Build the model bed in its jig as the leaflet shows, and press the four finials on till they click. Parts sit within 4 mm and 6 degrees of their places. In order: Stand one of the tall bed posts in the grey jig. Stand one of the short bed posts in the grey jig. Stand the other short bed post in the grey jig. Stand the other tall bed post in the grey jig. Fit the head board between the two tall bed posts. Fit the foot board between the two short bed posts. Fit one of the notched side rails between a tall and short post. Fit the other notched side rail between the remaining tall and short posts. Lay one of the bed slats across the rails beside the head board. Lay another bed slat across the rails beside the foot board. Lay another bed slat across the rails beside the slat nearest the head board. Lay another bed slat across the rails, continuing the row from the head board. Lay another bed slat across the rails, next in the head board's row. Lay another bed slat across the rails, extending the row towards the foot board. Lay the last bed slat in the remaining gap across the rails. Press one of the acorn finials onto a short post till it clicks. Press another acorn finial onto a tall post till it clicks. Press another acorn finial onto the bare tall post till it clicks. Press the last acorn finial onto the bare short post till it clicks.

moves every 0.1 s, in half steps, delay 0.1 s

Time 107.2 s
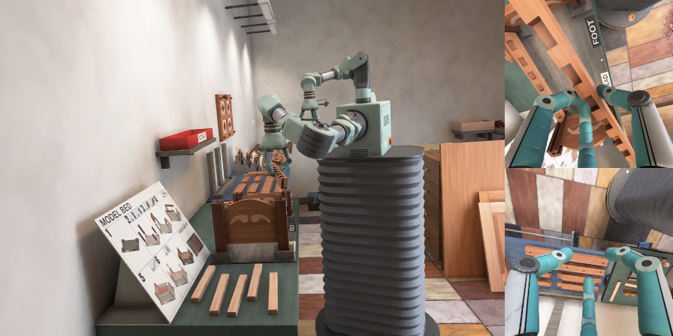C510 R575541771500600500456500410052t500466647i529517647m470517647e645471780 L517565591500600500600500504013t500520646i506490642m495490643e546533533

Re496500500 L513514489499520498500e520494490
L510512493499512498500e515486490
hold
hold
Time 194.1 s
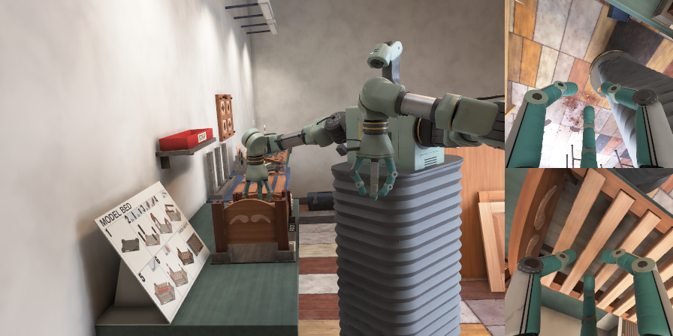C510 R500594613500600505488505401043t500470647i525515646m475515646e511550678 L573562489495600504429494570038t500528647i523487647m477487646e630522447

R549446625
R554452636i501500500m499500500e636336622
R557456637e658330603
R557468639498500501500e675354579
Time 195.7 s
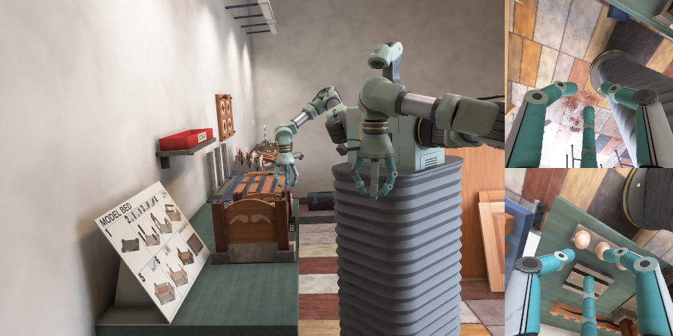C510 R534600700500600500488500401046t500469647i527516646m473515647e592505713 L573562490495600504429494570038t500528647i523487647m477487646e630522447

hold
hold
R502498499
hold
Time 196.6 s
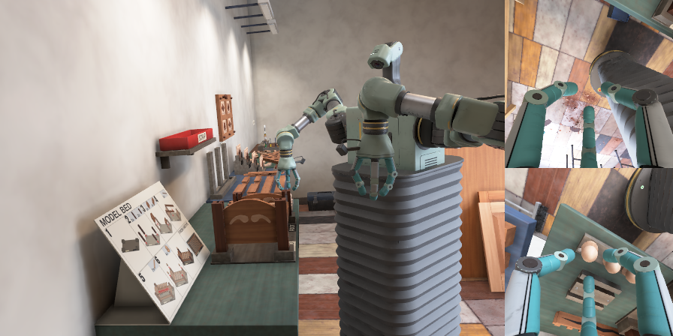C510 R535606703500600500489500401046t500469647i527516646m473515647e592507714 L573562490495600504429494570038t500528647i523487647m477487646e630522447

R502546499t500504500i497498500m504498500
R503538501t500505500i496498500
R503528501t500505500m504498500
R502514499t500505500i496498500m504497500
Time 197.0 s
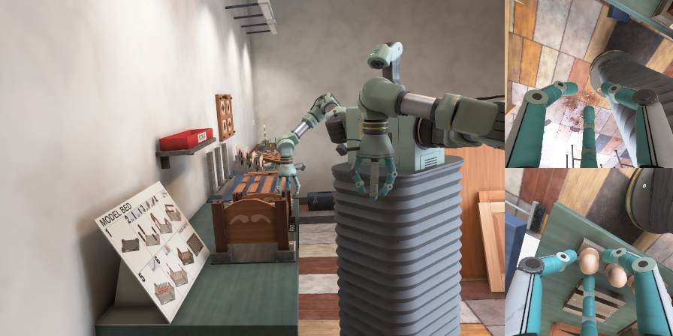C510 R535614703500600500489500401039t500473647i524514646m476514647e590512715 L573562490495600504429494570038t500528647i523487647m477487646e630522447

Rt500505500i496498500m504497500
Rt500505500i496498500m504497500
Rt500505500i496498500m504498500
Rt500505500i496498500m505498500
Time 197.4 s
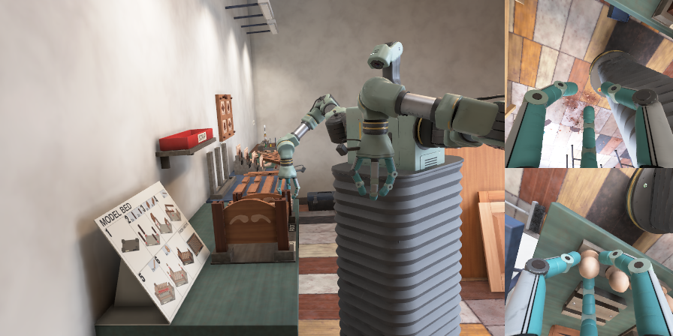C510 R535615703500600500489500401029t500479647i520512646m480511647e589513715 L573562490495600504429494570038t500528647i523487647m477487646e630522447

Rt500505500i496497500m505498500
Rt500500499i501500500m502499500
Rt500510495i488493494m512493493
Rt500519489i477486485m523486484
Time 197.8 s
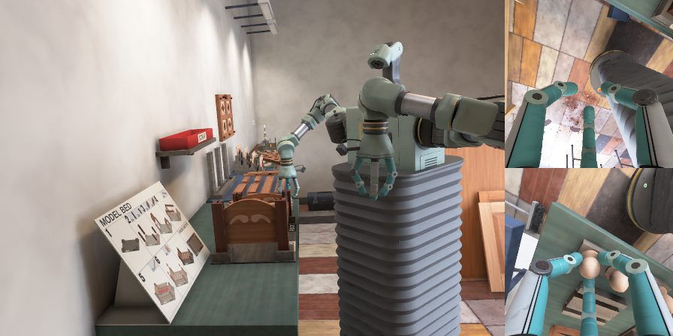C510 R535615703500600500489500401025t500481647i519511647m483510647e589513715 L573562490495600504429494570038t500528647i523487647m477487646e630522447

Rt500526485i468482477m531482476
R502498499i470483478m529483478
Ri471483479
Rt500523487
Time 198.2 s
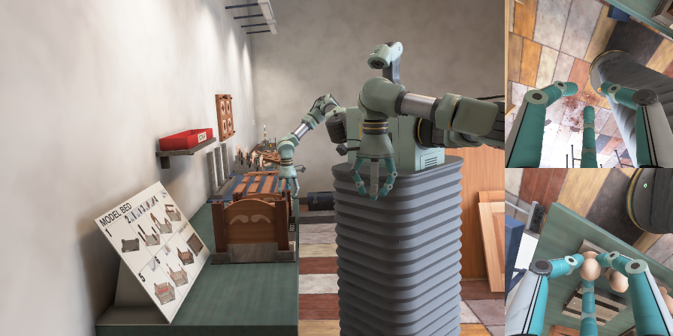C510 R535616703500600500489500401019t500484645i516510645m484508645e589513715 L573562490495600504429494570038t500528647i523487647m477487646e630522447

Rm530484479
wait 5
R504474498
R504450498i472481480m530485479e521476494
R500426496501500502500
R495416489
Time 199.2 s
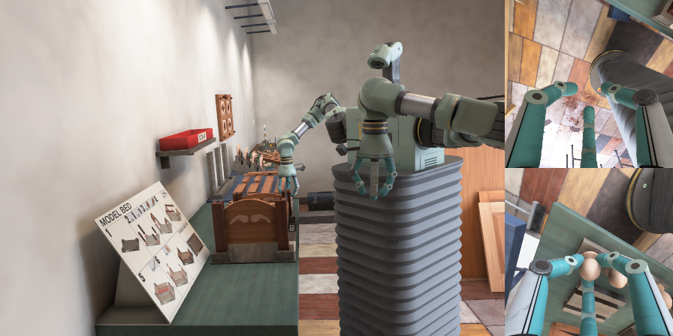C510 R535612703500600500489500401019t500484645i516510645m484508645e590511715 L573562490495600504429494570038t500528647i523487647m477487646e630522447

R479408470
R457408450
R433424424
R417444405e409498500
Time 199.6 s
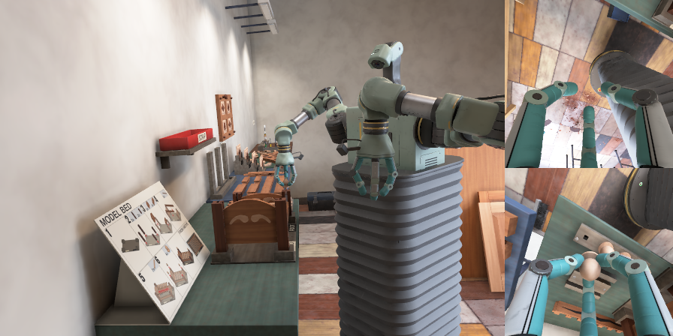C510 R531597698499600500489500401019t500484645i516510645m484508645e591503713 L573562490495600504429494570038t500528647i523487647m477487646e630522447

R408460394
R406466390i472481479m531485478
R406468390
R406466390
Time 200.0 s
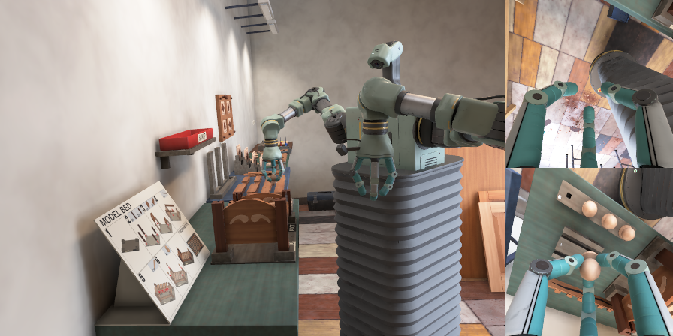C510 R515588681500600501489500401019t500484645i516510645m484508645e573503712 L573562490495600504429494570038t500528647i523487647m477487646e630522447

R406466390e363550472
R406466390e365564466
R406466390e362582455
R408466391
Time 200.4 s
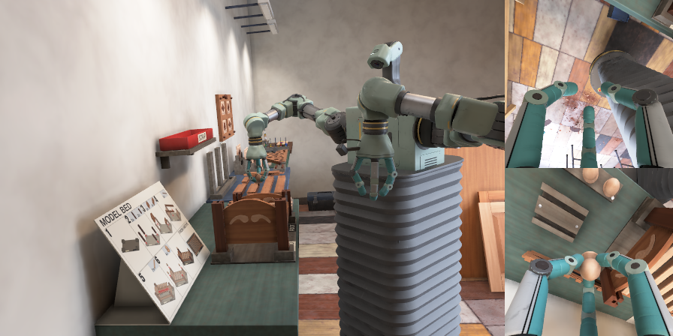C510 R498583662500600501489501401019t500484645i516510645m484508645e549511708 L573562490495600504429494570038t500528647i523487647m477487646e630522447

R415470399
R425476412
R448496436
R471516459
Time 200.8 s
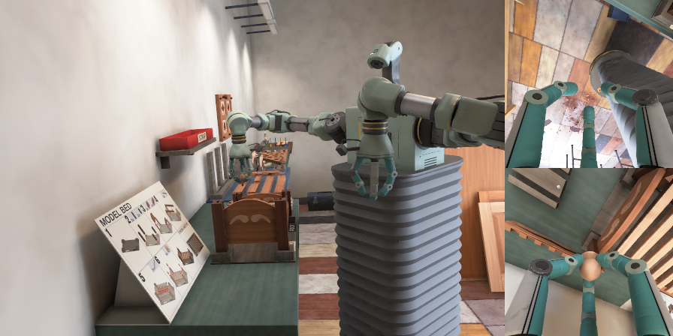C510 R482578644500600500489500401019t500484645i516510645m484508645e527530697 L573562490495600504429494570038t500528647i523487647m477487646e630522447

R491520482
hold
hold
R503498501
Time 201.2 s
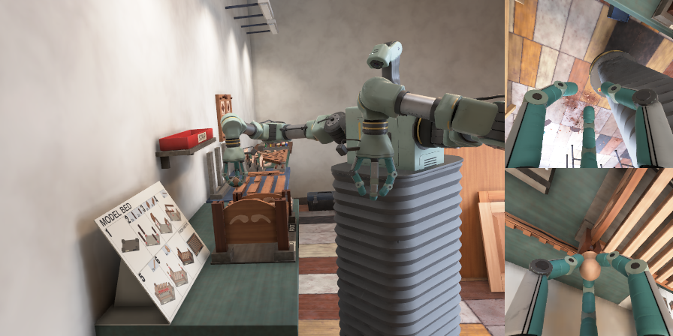C510 R478581638500600500489500401019t500484645i516510645m484508645e521538692 L573562490495600504429494570038t500528647i523487647m477487646e630522447

Ri472480479m531486478
hold
R503502501498500501500
R502508504496502500500
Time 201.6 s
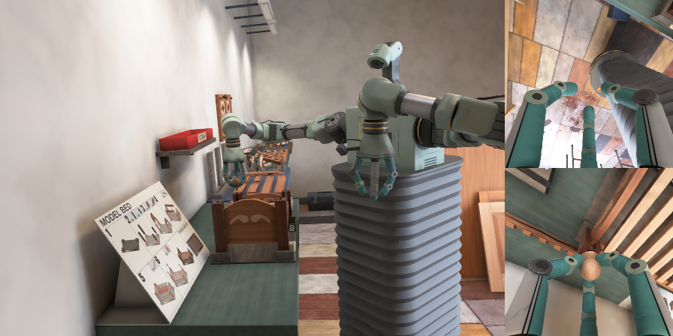C510 R477581638500600500489500401019t500484645i516510645m485509645e521538692 L573562490495600504429494570038t500528647i523487647m477487646e630522447

R504510503
R504510503
R504510500
R503510501
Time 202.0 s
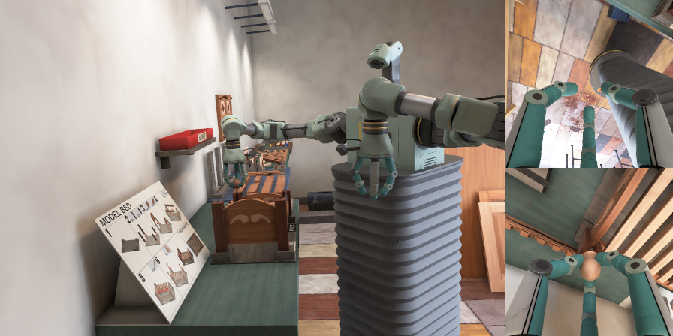C510 R477583639500600498488498401019t500484645i517509645m486510645e522537693 L573562490495600504429494570038t500528647i523487647m477487646e630522447

R503510501i470483479m529484479
R504510500
hold
Rt500519490i473487483m524485483
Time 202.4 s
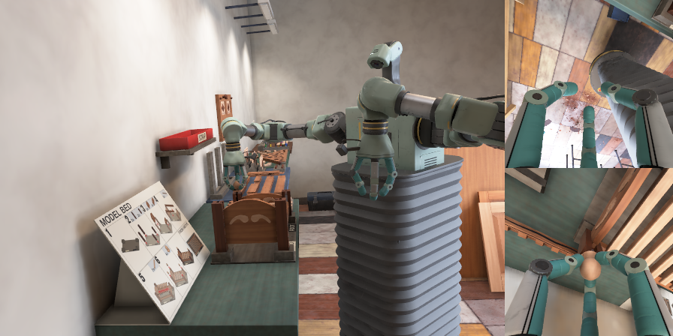C510 R477585639500600498488498401019t500484645i518508645m486510645e522537693 L573562490495600504429494570038t500528647i523487647m477487646e630522447

hold
hold
hold
hold
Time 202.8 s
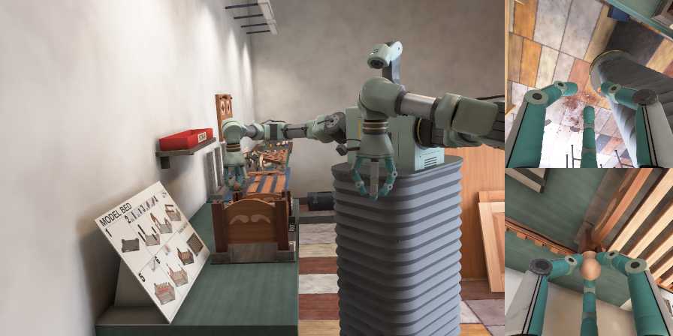C510 R477586639500600498488498401020t500483645i517509645m485510645e522537693 L573562490495600504429494570038t500528647i523487647m477487646e630522447

Rt500520489i472486482m526485482
hold
Rt500521488i471485480m526484481
Rt500522488m527484480
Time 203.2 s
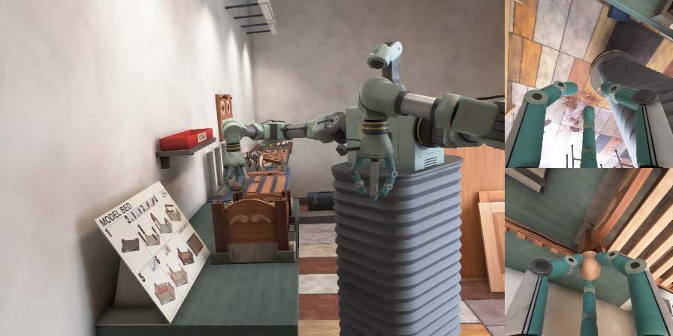C510 R477586639500600498488498401020t500483645i517509645m485509645e522537693 L573562490495600504429494570038t500528647i523487647m477487646e630522447

Ri470485479
Rt500523487i470484479m528483479
R504498503m529483479
R504506503
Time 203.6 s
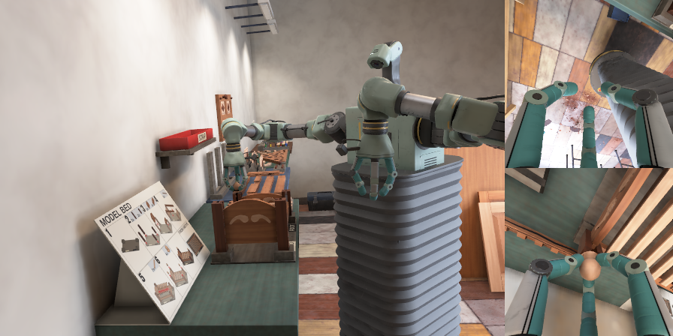C510 R477586639500600498488498401019t500483645i516510645m485508645e522537693 L573562490495600504429494570038t500528647i523487647m477487646e630522447

R503516501
R504522500
R504522500
R504526500
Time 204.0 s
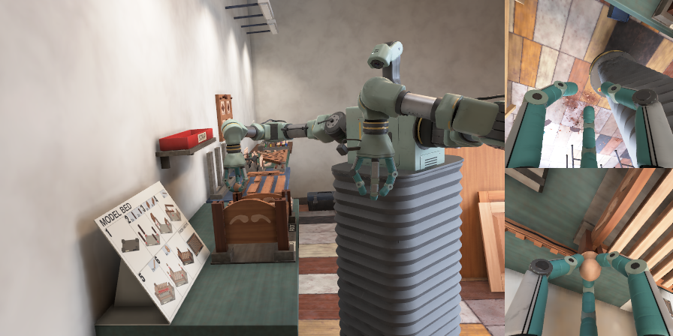C510 R477587639499600498488498401019t500484645i516510645m484508645e523537694 L573562490495600504429494570038t500528647i523487647m477487646e630522447

R503528501
hold
hold
hold
R504512503t500513494i484491492m516492492
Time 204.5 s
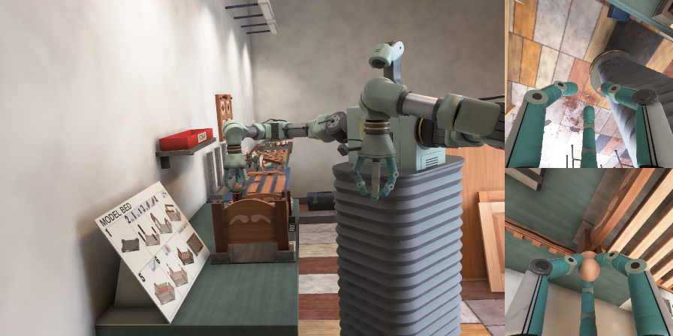C510 R477588638498600497488497401019t500483646i516509644m485507644e523537694 L574562489495600504429494570038t500528647i523487647m477487646e630522447

R504502503t500501500i499500500m501500500
R504500503t500499500i501501500m499501500
Rt500497500i502501500m498501500
Rt500496499i502501499m497501500
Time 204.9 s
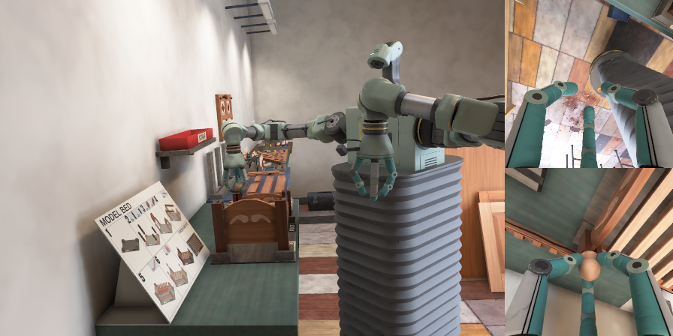C510 R477588638499600498488498401022t500481646i518510645m484508644e523537694 L573562490495600504429494570038t500528647i523487647m477487646e630522447

Rt500491500i506504500m493504501
Rt500492500i507505501m493505501
Rt500494501i505503502m494505502
hold
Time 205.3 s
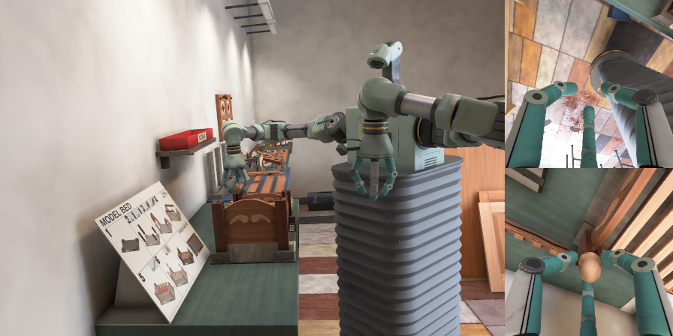C510 R477588639500600498488498401037t500473646i524514645m477511645e523537694 L573562490495600504429494570038t500528647i523487647m477487646e630522447

R503492501m498502501
R503470501
R503442501
R509418505500504500500
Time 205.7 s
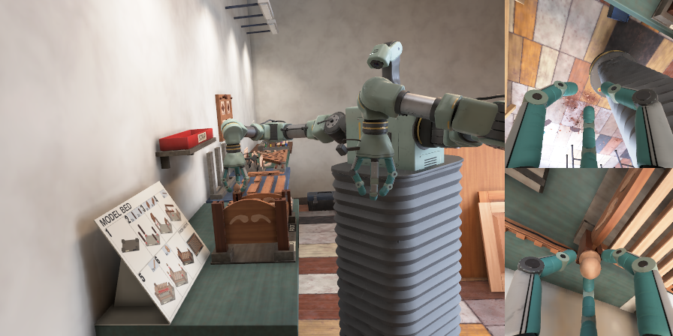C510 R477585639500600498488498401041t500471647i525514646m475514647e522537693 L573562490495600504429494570038t500528647i523487647m477487646e630522447

R517412512500512500500t500498500i502501500m498502500
R544436539500520500500
R569468564502524499500t500498500e582392562
R593506584502524499500e616370572
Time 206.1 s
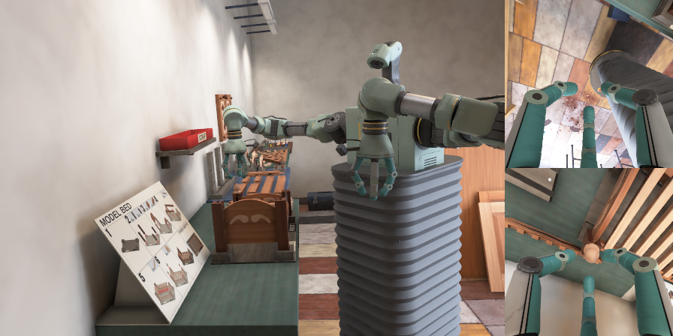C510 R481573642500600498480498402045t500470647i526515646m473515647e523534694 L573562489495600504429494570038t500528647i523487647m477487646e630522447

R602534588500524500500
R605554591498524501500
R605564591499524498500
R604566594499524498500
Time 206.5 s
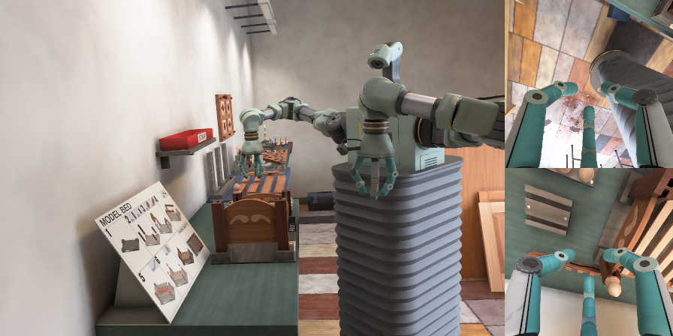C510 R498579658499600499466499406046t500469647i527515646m473516647e546513707 L573562490495600504429494570038t500528647i523487647m477487646e631522447

R605566595501524497500
R605564595502522499500e619482524
R607562594502522499500
R600560589500520500500
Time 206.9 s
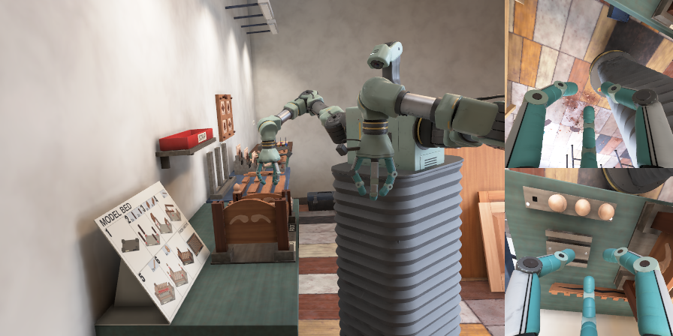C510 R516591675500600499453499412046t500469647i527515646m473516647e568506712 L573562490495600504429494570038t500528647i523487647m477487646e630522447

R591554580500520500500
R570550561502516499500
R548548543502514499500
R527534522
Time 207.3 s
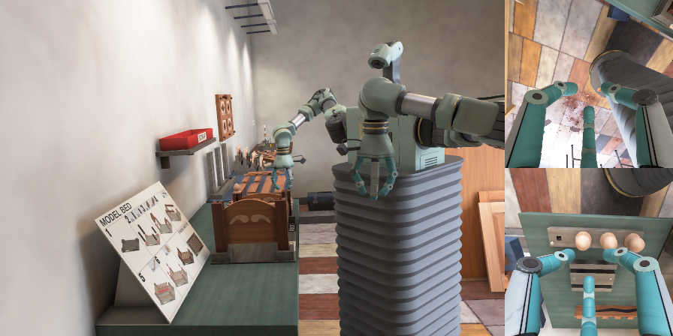C510 R531601688500600499443499418046t500469647i527515646m473516647e586506714 L573562490495600504429494570038t500528647i523487647m477487646e630522447

hold
hold
R503498501
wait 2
R502500499
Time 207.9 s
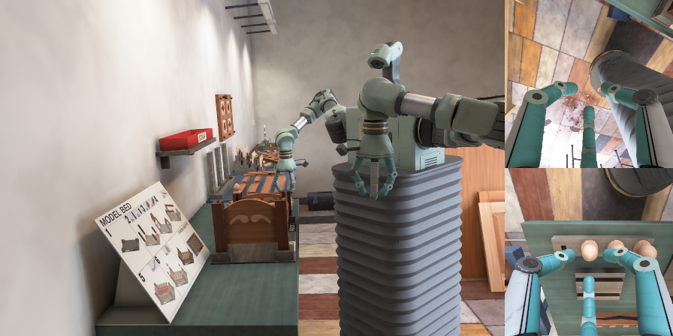C510 R533605690500600500441500419046t500469647i527515646m473516647e587507714 L573562490495600504429494570038t500528647i523487647m477487646e630522447

R504504498502502499500
R504516498
R504528498
R502538499
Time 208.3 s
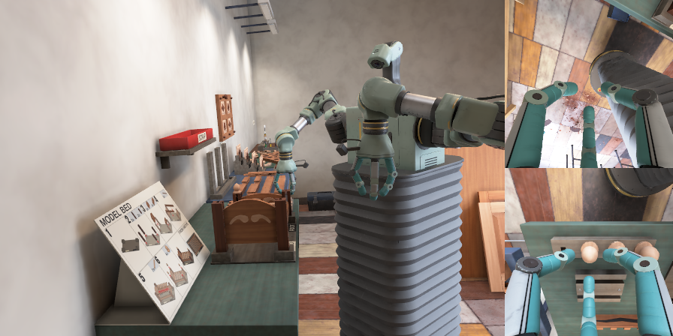C510 R534607690500600500440501420046t500469647i527515646m473516647e586508714 L573562490495600504429494570038t500528647i523487647m477487646e630522447

R500540500
R500536500
R503528501501498502500t500503500i498499500m502499500
R502518499t500505500i496498500m504497500
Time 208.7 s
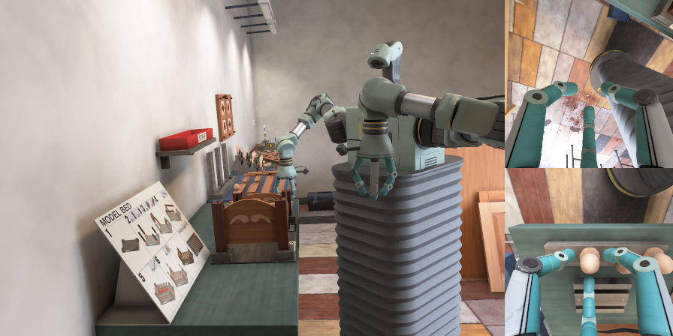C510 R533614690500600500440501420046t500469647i527515646m473516647e583512715 L573562490495600504429494570038t500528647i523487647m477487646e630522447

R503506501500500500500t500505500
R502500499t500505500i496498500m504497500
Rt500505500i496498500m505498500
Rt500505500i496498500m505498500
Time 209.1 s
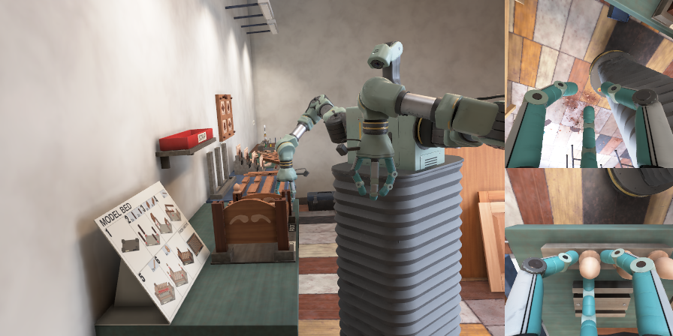C510 R533616690500600500440500420035t500475647i523513646m477513647e582513715 L573562490495600504429494570038t500528647i523487647m477487646e630522447

Rt500505500i496498500m505498500
Rt500505500i496498500m504497500
Rt500505500i496497500m504497500
Rt500501500i498499500m500499500
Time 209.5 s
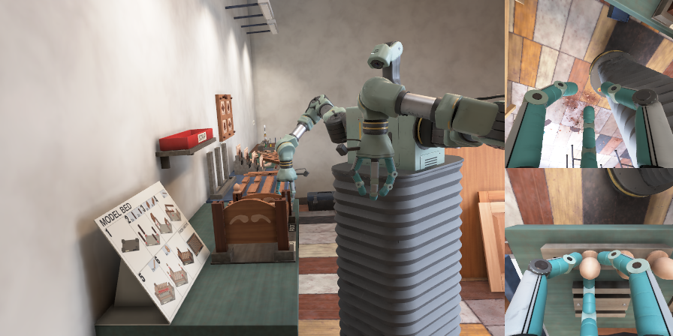C510 R533616690500600500440501420025t500481647i519511647m482511647e582513715 L573562490495600504429494570038t500528647i523487647m477487646e630522447

Rt500508496i490494495m511494494
Rt500517490i478487486m523487485
Rt500526484i469482476m532482476
R503496501t500524486i469482478m531483478
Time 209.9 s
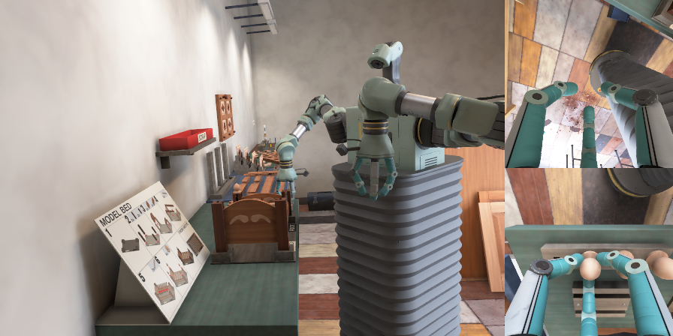C510 R533616690500600500440501420021t500484645i517510646m484509646e582513715 L573562490495600504429494570038t500528647i523487647m477487646e630522447

R503476501e515494499
R504452498499500503500t500522487e527480496
R503426496e530464489
R501412493e530454488
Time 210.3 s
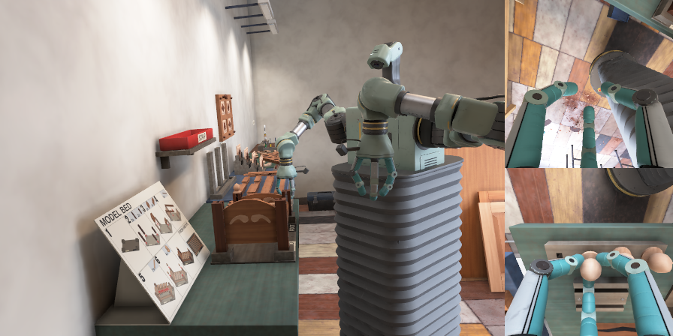C510 R533611690500600500440500420020t500484645i517510646m484509645e584512715 L573562490495600504429494570038t500528647i523487647m477487646e630522447

R493398477500500500500
R482386455
R466394423
R454412398
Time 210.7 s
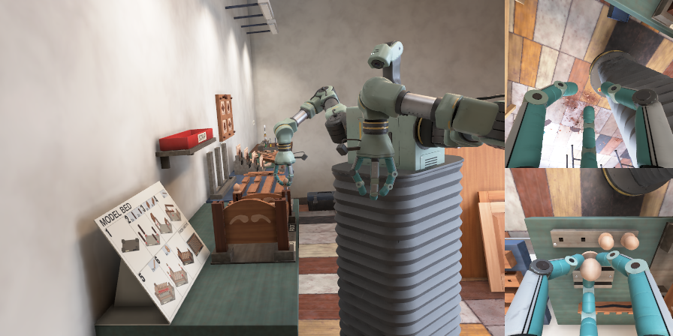C510 R531593685499600500440500420020t500484645i517510646m484509645e588503713 L573562490495600504429494570038t500528647i523487647m477487646e630522447

R445438375
R440458365
R438470361i470483478m531485478
R438472361e331564474
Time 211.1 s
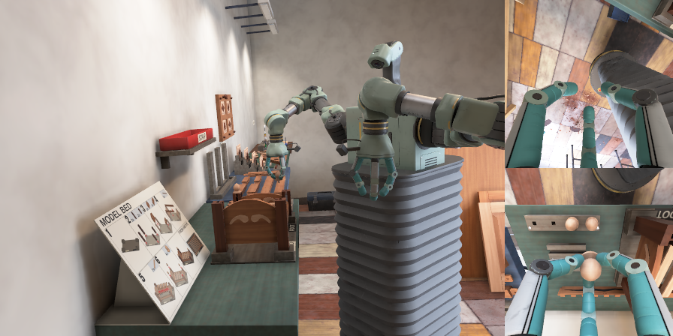C510 R521582664500600501440500420020t500484645i517510646m484509645e572502711 L573562490495600504429494570038t500528647i523487647m477487646e630522447

R439472363e326586459
R438472366
R442476374
R449478387
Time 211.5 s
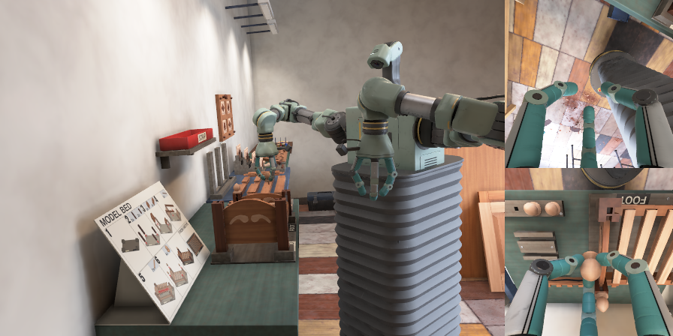C510 R509578640500600501441500420020t500484645i517510645m484509645e542515705 L573562490495600504429494570038t500528647i523487647m477487646e630522447

R455480395e363652389
R454478389e375612370
R450474375e386550360
R446470364e400498360
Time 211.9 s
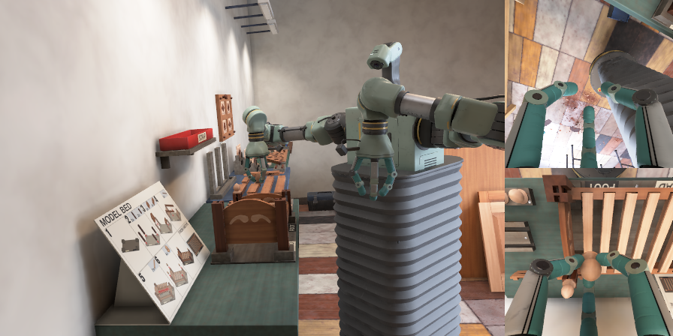C510 R500575620500600499440500420020t500484645i517510645m484509645e517540687 L573562490495600504429494570038t500528647i523487647m477487646e630522447

R443470361e416468365
R438470361m532486478e430460363
R438470361e442456364
R436470362e452456363
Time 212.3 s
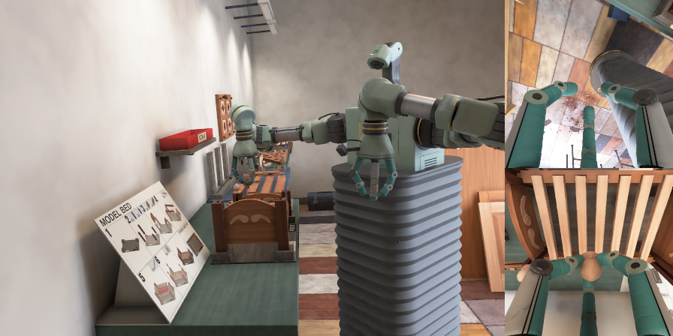C510 R489570595500600501440501420020t500484645i517510646m484509645e501538663 L573562489495600504429494570038t500528647i523487647m477487646e630522447

R439472363e466464363
R437470364e476464356 Le498498501
R439472363e486458353
R443476370e496458357
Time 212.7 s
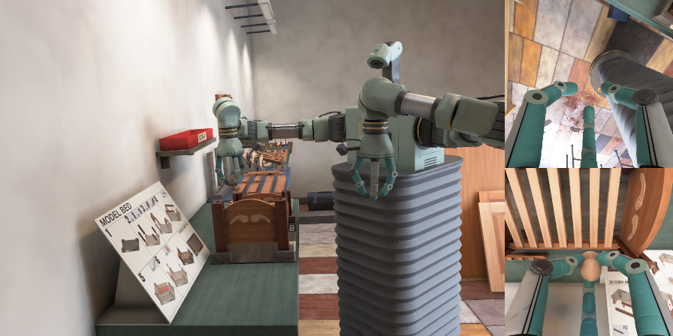C510 R478565571500600501440501420020t500484645i517510646m484509645e493530638 L573562489495600504429494570038t500528647i523487647m477487646e630522447

R449476383
R461496412
R474518444
R488526475
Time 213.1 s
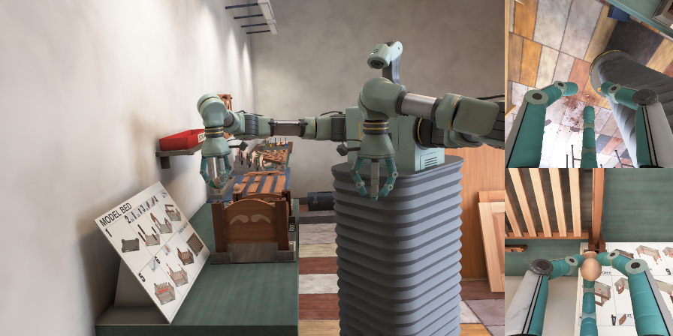C510 R469563551500600501440501420020t500484645i517510646m484509645e494523615 L573562489495600504429494570038t500528647i523487647m477487646e631522447

R495516494
Rt500521488i469483477m532486478
hold
hold
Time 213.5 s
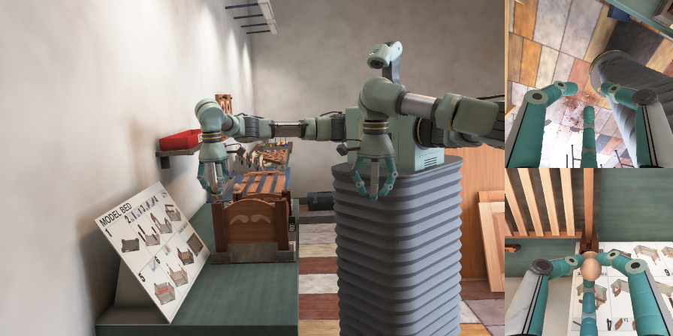C510 R467566549500600500440500420020t500484645i517510646m484509645e494525612 L573562489495600504429494570038t500528647i523487647m477487646e631522447

R504506503496500502500
R503510505494500505500
R504514507494500505500
R501510506495500503500
